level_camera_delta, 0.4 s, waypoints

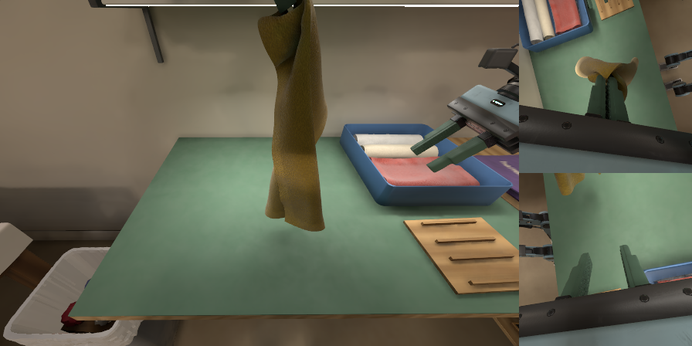R 309 205 293, -61 79 3, -1 -4 100, 40. L 31 -14 305, 53 85 0, -44 27 -86, 3. Base. Head 0 40. Camera 426, 0 64 77, 100 0 0

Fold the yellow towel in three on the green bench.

R504499502501501495500 L524510506508513500501 B500500500
